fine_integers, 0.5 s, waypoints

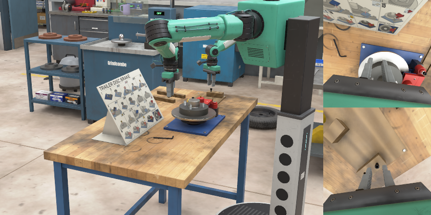R 542 -267 83, 0 0 -100, 96 -28 0, 28. L 430 301 166, 0 0 -100, 24 -97 0, 24. Base. Camera -921 2082 806, 59 -75 -30, -78 -62 0
54201,-26750,8307,-25082,-18874,36,2760,42991,30086,16591,31144,3860,-47,2368,0,0,0

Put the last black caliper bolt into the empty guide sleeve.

54169,-26896,6015,-25080,-18874,37,2760,43007,30079,16582,31146,3858,-46,2368,5,5,0
